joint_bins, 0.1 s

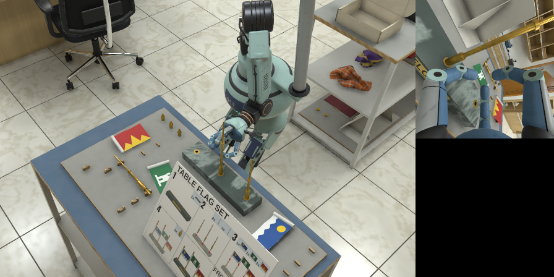R joints -49 32 141 42 -81 49, 406 268 961, 97 13 -21, 23 -80 56, 28, tips 0 -22 132, 19 11 132, -19 11 132. Torso joints 245. Base. Camera 1117 1021 2137, -45 -51 -73, -76 65 2

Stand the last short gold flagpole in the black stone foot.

136 119 127 123 148 91 52 128 128 128 128 128 128 128 128 128 128 128 128 128
